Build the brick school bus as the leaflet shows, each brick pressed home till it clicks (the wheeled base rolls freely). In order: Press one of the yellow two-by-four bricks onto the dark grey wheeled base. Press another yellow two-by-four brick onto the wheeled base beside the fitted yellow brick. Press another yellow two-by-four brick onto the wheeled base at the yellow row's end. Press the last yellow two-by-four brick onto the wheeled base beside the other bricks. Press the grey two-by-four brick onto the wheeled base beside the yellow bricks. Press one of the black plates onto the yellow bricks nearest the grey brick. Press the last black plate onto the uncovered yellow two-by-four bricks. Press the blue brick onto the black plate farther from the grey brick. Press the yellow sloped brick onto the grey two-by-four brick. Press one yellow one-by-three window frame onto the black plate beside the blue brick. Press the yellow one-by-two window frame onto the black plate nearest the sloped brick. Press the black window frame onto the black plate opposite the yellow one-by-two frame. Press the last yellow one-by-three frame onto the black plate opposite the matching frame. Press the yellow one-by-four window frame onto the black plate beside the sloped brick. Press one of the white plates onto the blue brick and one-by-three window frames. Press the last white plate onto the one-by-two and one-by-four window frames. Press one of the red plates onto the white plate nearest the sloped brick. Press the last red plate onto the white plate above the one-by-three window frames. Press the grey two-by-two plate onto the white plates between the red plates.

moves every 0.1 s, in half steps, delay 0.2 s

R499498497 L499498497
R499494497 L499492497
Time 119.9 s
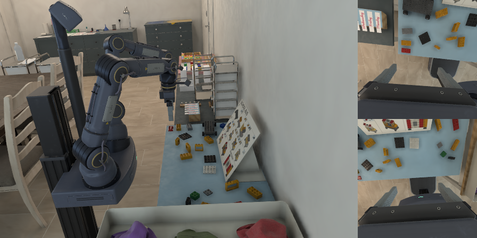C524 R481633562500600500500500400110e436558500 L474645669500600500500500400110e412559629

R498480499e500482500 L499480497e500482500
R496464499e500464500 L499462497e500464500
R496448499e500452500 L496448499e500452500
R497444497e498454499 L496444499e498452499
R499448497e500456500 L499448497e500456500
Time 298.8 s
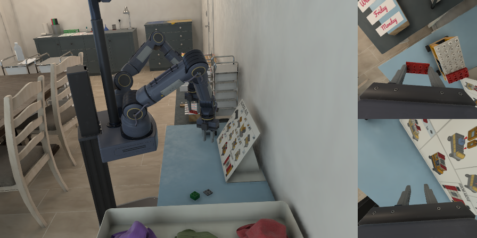C524 R526690590500600501584500446035e510569545 L514685689500600500582500442057e461569701

R485518388499520502500e477496444 L560484502501460498500
R485520388498520499500e477498444 L560492502500460497500
R485520385498520499500 L559500501498462499500
R484520387500520500500 L542512501500472500500
R485522388500520500500 L524522500501482498500
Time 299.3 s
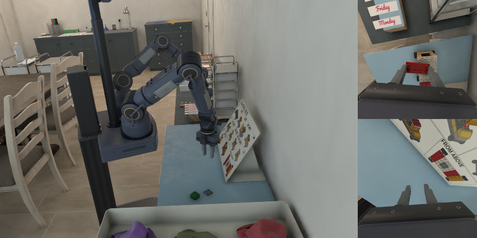C524 R523695561500600500574500433035e503567529 L531681689500600500597500475057e469574696

R487524389500520500500 L507518500501492498500
R487526389500520500500
R487532396500518500500
R488536412498514499500
R492538437498510499500
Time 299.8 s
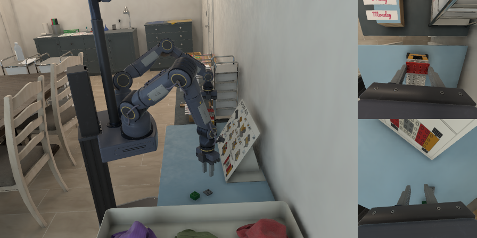C524 R520700535500600501562501422035e496570514 L537684689500600500599500489057e474579693

R495534466500506500500
R497520488
R498508496
R499498502498500499500
hold
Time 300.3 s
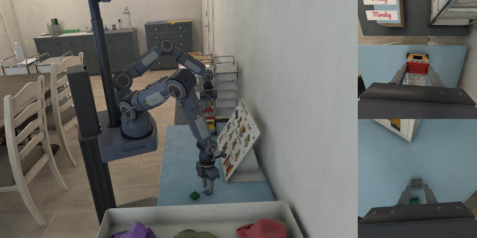C524 R518710518500600501554501416035e495577506 L537684689500600500599500489057e474579693

hold
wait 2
R498500503 L499498502
L498498503
hold
R496498502
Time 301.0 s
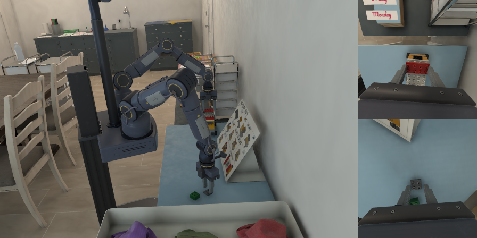C524 R518710519500600500554500416035e495577507 L537684689500600500599500489057e474579693

hold
hold
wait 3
R499508502 L499504502
R498518503 L500508503
R498518503 L500510503
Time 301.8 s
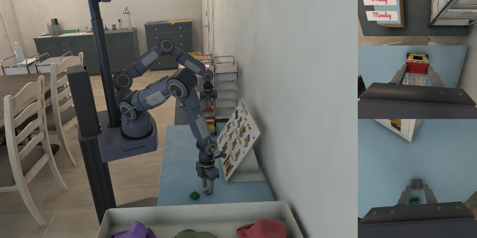C524 R517710519500600500554500416035e496577507 L537684690500600500599500489057e474579694

R499510502500500500479 L499508502
R498504499 L499506502
L500504500
L497502500
L493502500
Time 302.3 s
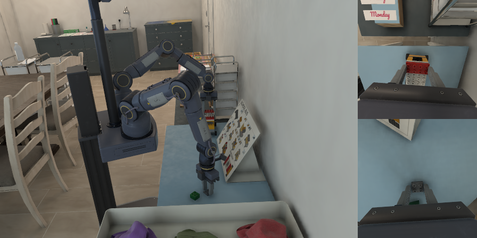C524 R517713519500600500554500416029e498579508 L537687690500600500599500489057e474581694

L494506501
L496510502
L499514502
L499518502
L499522502e505520506
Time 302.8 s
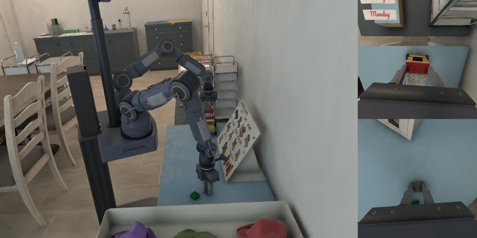C524 R517713519500600500554500416025e498580508 L537687690501600500599499489057e474581694

L498526499
L498528499
L498526499
L498528499
L498530499
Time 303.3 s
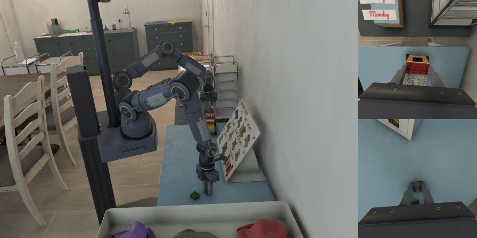C524 R517713519500600500554500416025e498580508 L537688690500600501599500489057e475582694

hold
L498532499
hold
hold
hold
hold
